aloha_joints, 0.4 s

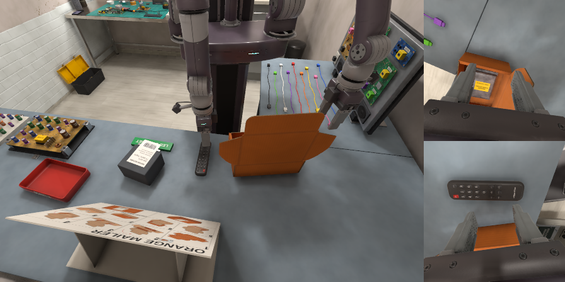R joints -8 44 22 106 18 7 -101, 405 -129 111, 2 4 -100, -100 -4 -2, 58. L joints 14 28 27 95 3 31 -101, 443 276 214, 0 -3 -100, 99 10 0, 58. Torso joints 786. Base. Camera 913 -120 659, -66 2 -75, 4 100 -2
[0.241, 0.487, 0.464, 1.656, 0.058, 0.536, -1.761, 0.62, -0.148, 0.763, 0.380, 1.858, 0.314, 0.116, -1.770, 0.62, 0.786, 0.000, 0.000, 0.000]

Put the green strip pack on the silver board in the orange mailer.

[0.229, 0.672, 0.318, 1.371, 0.003, 0.785, -1.780, 0.62, 0.198, 0.671, 0.542, 1.851, 0.280, 0.061, -1.963, 0.62, 0.786, 0.000, 0.000, 0.000]
